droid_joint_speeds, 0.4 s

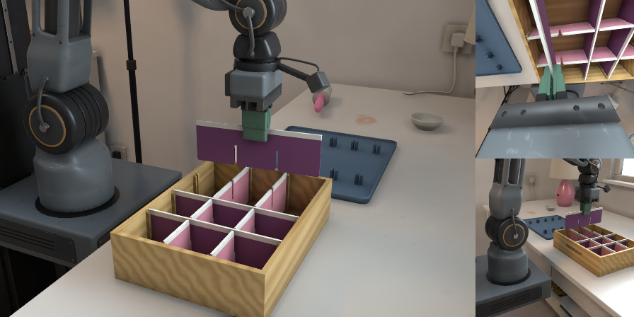R joints -5 1 114 0 66 1, 421 31 165, 0 0 -100, 7 -100 0, 2. Torso joints 363. Base. Camera 716 -677 440, -39 84 -39, 91 42 0

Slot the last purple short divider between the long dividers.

[0.10, 0.02, 0.06, 0.01, -0.08, 0.05, 1.00, 0.000, 0.000, 0.000, 0.000]
